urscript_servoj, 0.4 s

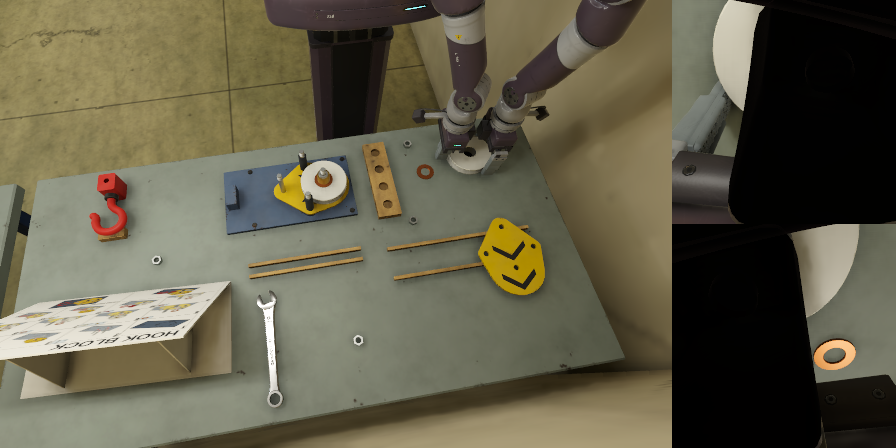R joints -57 63 40 53 0 24 -26, 295 169 13, -1 -1 -100, 99 -13 -1, 0. L joints 19 62 28 105 1 -16 -118, 310 278 13, 0 1 -100, -99 13 0, 94. Torso joints 896. Base. Camera 792 -180 816, -39 6 -92, 15 99 0
servoj([-0.9882, 1.1013, 0.6958, 0.9308, 0.0085, 0.4243, -0.4572]) # right
rq_move(255) # right
servoj([0.3349, 1.0878, 0.4833, 1.8340, 0.0230, -0.2722, -2.0612]) # left
rq_move(0) # left
set_torso([0.896])
set_base([0.000, 0.000, 0.0000])

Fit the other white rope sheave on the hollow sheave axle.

servoj([-0.9916, 1.1013, 0.6893, 0.9250, 0.0130, 0.4261, -0.4590]) # right
servoj([0.3314, 1.0806, 0.4847, 1.8459, -0.0164, -0.2764, -2.0222]) # left
